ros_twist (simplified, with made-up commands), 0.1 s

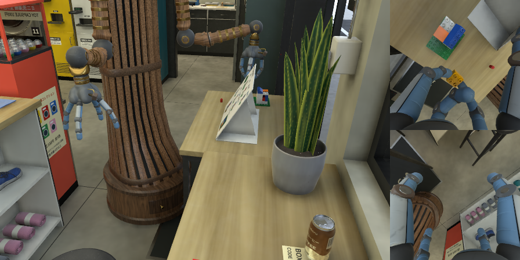R 444 -500 899, 12 0 -99, -70 -71 -8, 195, tips 0 -110 179, 109 0 179, 0 109 179, -109 0 179. L 379 537 897, 10 -16 -98, 57 -80 19, 106, tips 0 151 152, 24 1 179, 0 26 114, -22 0 179. Base. Camera 1656 -921 1487, -70 56 -45, 63 78 0

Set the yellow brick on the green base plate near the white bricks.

right_twist: {linear: {x: 0.001, y: 0.003, z: 0.001}, angular: {x: 0.00, y: 0.00, z: 0.00}}
right_gripper: {position: 0.195}
right_thumb: {thumb_x: 0.000, thumb_y: 0.000, thumb_z: 0.000}
right_index: {index_x: 0.000, index_y: 0.000, index_z: 0.000}
right_middle: {middle_x: 0.000, middle_y: 0.000, middle_z: 0.000}
right_ring: {ring_x: 0.000, ring_y: 0.000, ring_z: 0.000}
left_twist: {linear: {x: 0.143, y: 0.115, z: -0.145}, angular: {x: -0.01, y: 0.03, z: 0.19}}
left_gripper: {position: 0.106}
left_thumb: {thumb_x: 0.000, thumb_y: 0.000, thumb_z: 0.000}
left_index: {index_x: 0.000, index_y: 0.000, index_z: 0.000}
left_middle: {middle_x: 0.000, middle_y: 0.000, middle_z: 0.000}
left_ring: {ring_x: 0.000, ring_y: 0.000, ring_z: 0.000}
cmd_vel: {linear: {x: 0.000, y: 0.000}, angular: {z: 0.00}}
